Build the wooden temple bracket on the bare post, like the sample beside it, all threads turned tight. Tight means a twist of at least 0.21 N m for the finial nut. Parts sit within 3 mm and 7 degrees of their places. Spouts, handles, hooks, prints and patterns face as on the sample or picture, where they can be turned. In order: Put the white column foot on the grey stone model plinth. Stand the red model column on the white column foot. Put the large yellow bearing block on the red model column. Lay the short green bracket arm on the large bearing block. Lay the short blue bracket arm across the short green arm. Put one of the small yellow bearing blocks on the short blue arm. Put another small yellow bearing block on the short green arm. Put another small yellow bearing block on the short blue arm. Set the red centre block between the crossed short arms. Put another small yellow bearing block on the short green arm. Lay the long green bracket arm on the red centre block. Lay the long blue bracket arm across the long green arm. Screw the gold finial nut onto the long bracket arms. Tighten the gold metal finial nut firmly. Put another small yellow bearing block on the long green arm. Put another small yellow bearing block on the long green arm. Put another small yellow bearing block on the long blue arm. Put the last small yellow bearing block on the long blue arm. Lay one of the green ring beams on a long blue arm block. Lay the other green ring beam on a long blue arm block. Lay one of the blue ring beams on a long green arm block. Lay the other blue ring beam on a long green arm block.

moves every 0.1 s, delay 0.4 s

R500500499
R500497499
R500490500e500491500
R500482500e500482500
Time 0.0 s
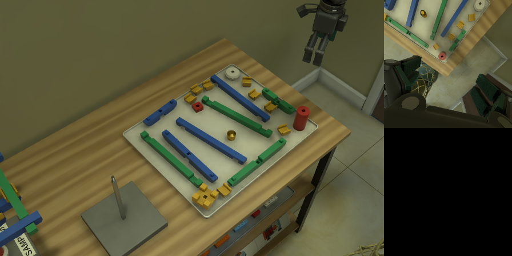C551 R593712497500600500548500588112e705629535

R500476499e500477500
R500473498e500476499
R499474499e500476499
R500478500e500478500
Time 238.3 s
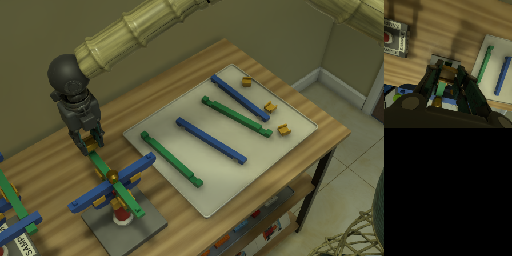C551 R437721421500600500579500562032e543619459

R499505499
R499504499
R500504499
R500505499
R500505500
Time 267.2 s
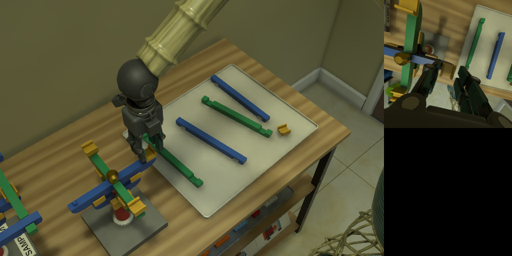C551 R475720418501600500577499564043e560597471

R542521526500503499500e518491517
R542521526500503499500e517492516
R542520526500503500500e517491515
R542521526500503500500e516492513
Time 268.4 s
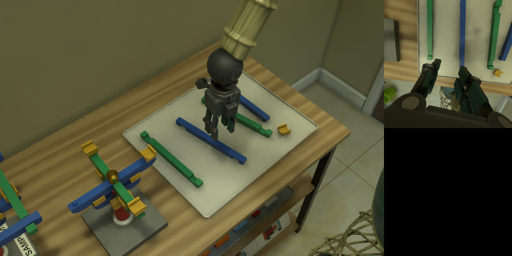C551 R524739448500600500585500553043e582584489

R542521526500503499500e496497489
R542521527501503499500e489497480
R541521525501503500500e479499467
R538519523501503500500e466502449
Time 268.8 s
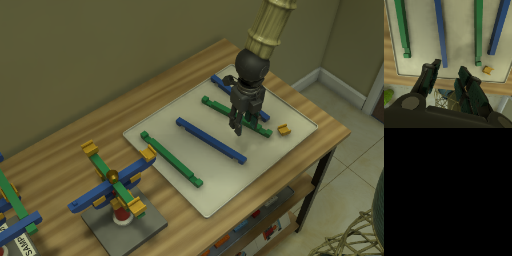C551 R542749460500600500587500549043e585582489

R535517521501503499500e459510440
R532516519501502499500e460517446
R527514518501502500500e466522461
R522513516
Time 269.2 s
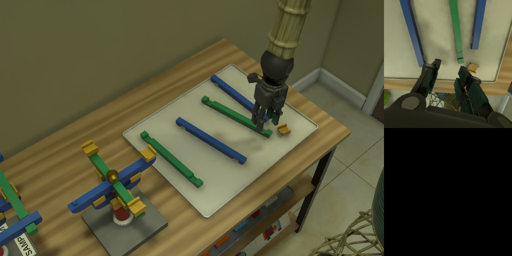C551 R561758472500600499589501545043e580581481

R519513512501502500500
R512516507
R505518503
R502517501
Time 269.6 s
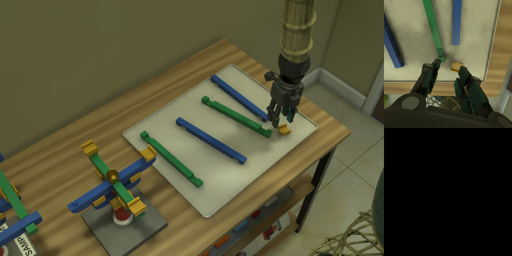C551 R574764480500600500591500542043e564587460

R501513501
R501507500
R500503499
hold
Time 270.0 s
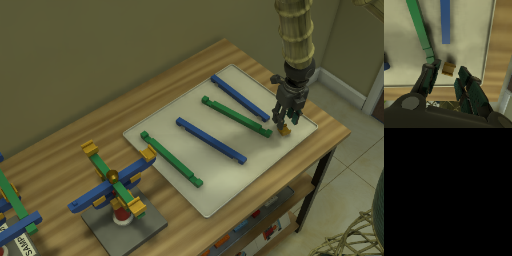C551 R578771483500600500591500541043e554598454

hold
hold
R500500499
Re500501500
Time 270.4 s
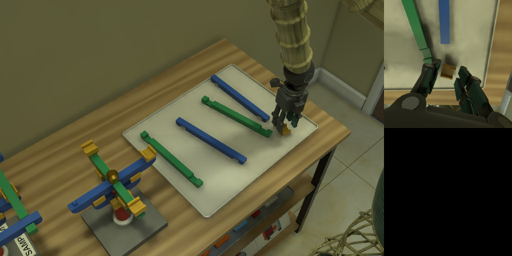C551 R578774483500600501591500541043e550603453

Re500500500
Re500500500
Re500500500
Re500500500
Re500500500
hold
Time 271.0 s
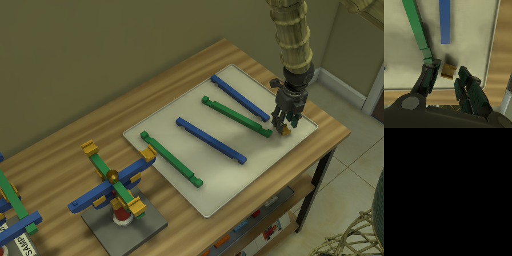C551 R578775483500600501591500541043e550603453

R501504500
R501508501
R501511501
R500512501
R500511500
R500508500
hold
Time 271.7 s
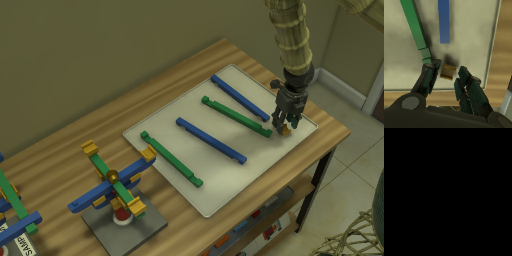C551 R578776483500600501591500540043e548606453

R500501500
R500500500499500500480
hold
R500499500500500500500
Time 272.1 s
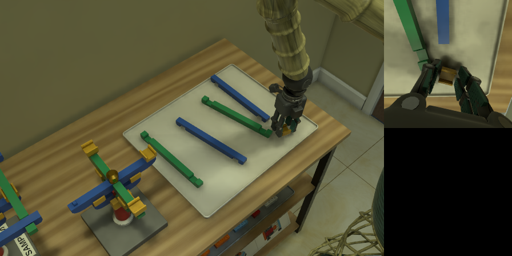C551 R578781483500600500591500541043e545611452

hold
R500500499
hold
hold
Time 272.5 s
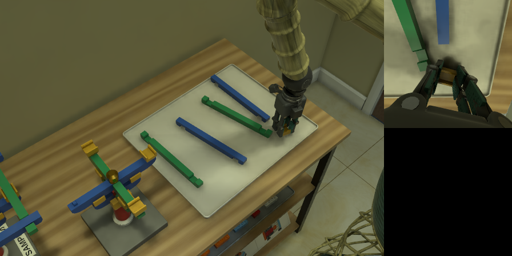C551 R578781483500600500591500541032e546611454

R500490500e505489498
R498480498500499500500e513476499
R492472493500497500500
R484469488500494500500
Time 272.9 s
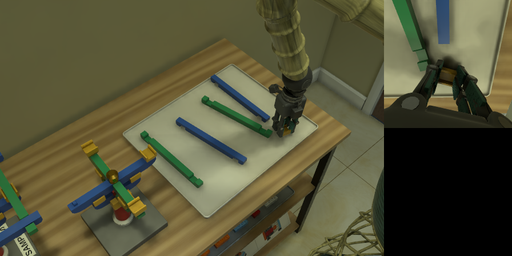C551 R578781483500600500591500541032e545611453

R474470482500491500500
R469476477499489500500
R471482479499489500500
R475486484499491500500
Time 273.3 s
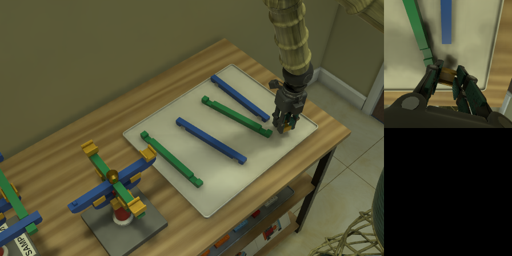C551 R577774482500600500591500542032e551602453

R477488486500492500500e534488555
R475486484500491501500e532494551
R468481477499489501500e530498549
R462477473499487500500
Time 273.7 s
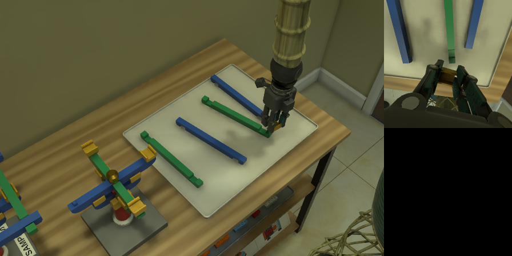C551 R565763473500600500583499556032e565586460

R460476472500485500500
R461477472500485500500
R461477472499486500500e503509517
R460477471499486500500e499511514
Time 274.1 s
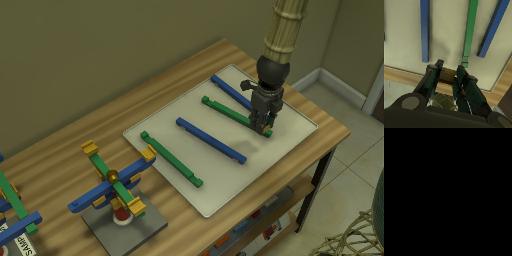C551 R553757466500600500574500567032e579582482

R460478473499486500500e495510507
R460478473500485500500e492510502
R459477472500485501500e490510500
R460477471500486501500e487509497
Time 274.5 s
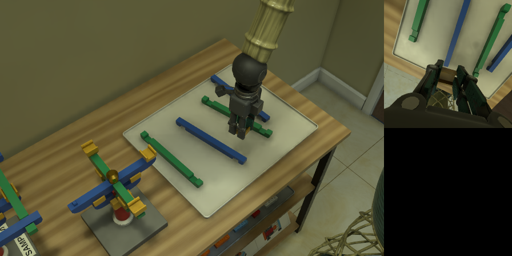C551 R536746453500600500558499582032e583584492

R461477472500486500500
R460478472499486500500
R460479472499485501500
R459479472500485501500e482513489
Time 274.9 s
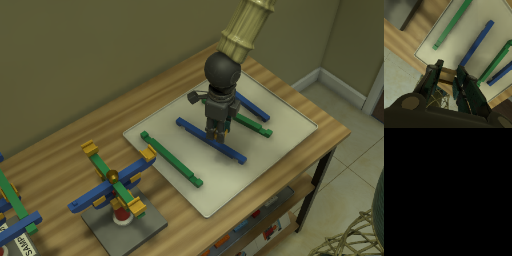C551 R518736442501600500538499592032e580589493

R459481472500485501500e479515487
R458484472500485500500e477516484
R457486470500485500500e475517481
R457488470500485501500e475519479
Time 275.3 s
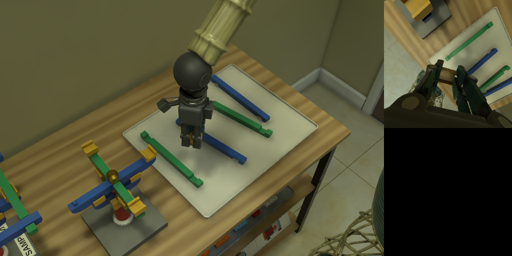C551 R501727429501600500517500598032e573593490

R457490470500485501500e475520477
R457493470500484501500e474522474
R456495470500484501500e474524472
R456496470500484501500e474526470
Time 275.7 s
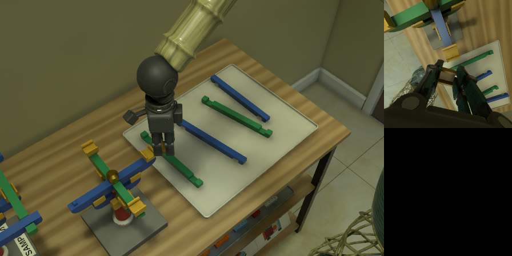C551 R485720419501600500497500600032e563600483

R456497470500484501500e475528467
R458497471500485501500e476528465
R461498473500486501500e479527465
R465498476500487502500e481525466
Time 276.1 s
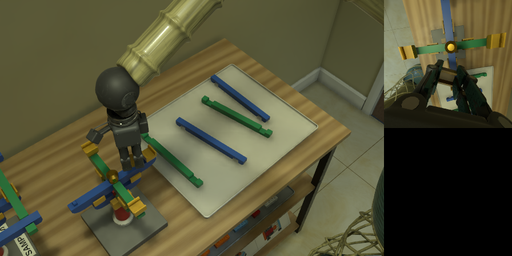C551 R464716404501600500471500596032e551610471

R470498479501489502500e486523470
R475499483501491501500e488525476
R480502487500494501500
R485507492500495501500
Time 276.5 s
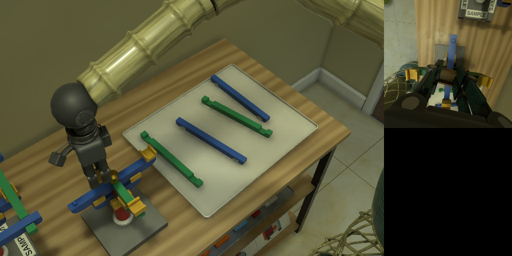C551 R445714391502600500450501587032e541623456

R492512495
R497515498
R499514499
R500510500
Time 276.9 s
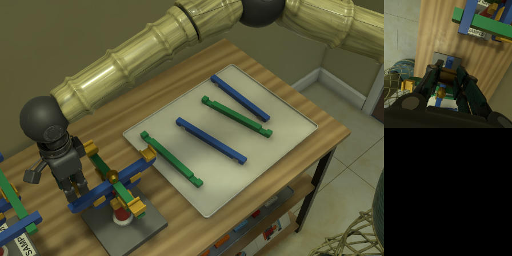C551 R434714383501600500438500579032e535633445

R500505500
R500502500
hold
hold
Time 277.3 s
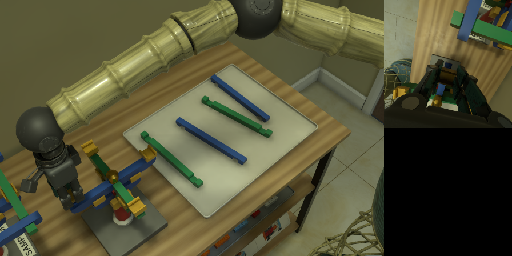C551 R432720382500600500436500577032e533637442

R501500500
hold
hold
hold
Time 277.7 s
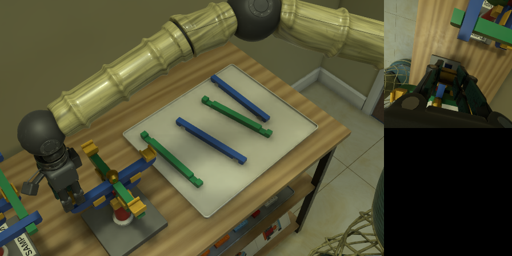C551 R432721382500600500436500577032e533638442

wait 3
R500501500
R499503499
R499505499500499499500
R500505499
R500505500
R500504500
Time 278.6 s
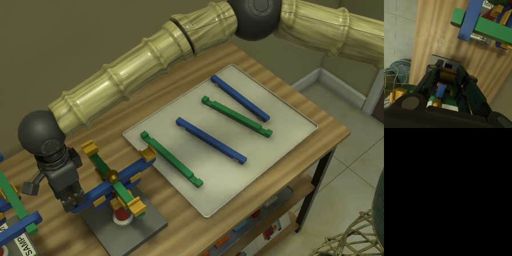C551 R432721382500600500436500577032e533638442

R500505500
R500505500
R500505500
R500507500
